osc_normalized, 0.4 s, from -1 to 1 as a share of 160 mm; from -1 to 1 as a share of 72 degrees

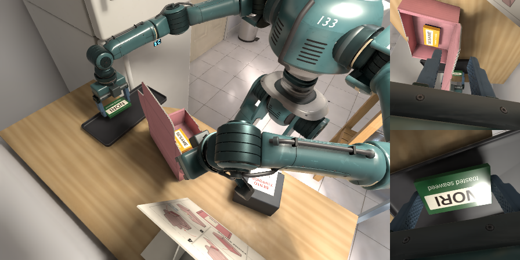R 621 -311 42, 0 0 -100, -97 -25 0, 98. L 567 127 215, -1 -49 -87, 100 -2 1, 40. Base. Camera 728 333 647, -39 -50 -78, -83 56 6

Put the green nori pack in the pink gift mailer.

[-0.408, 0.105, 0.235, 0.003, 0.003, -0.185, -0.73, 0.000, 0.000, 0.000, 0.000, 0.000, 0.000, 0.27, 0.000, 0.000, 0.000]
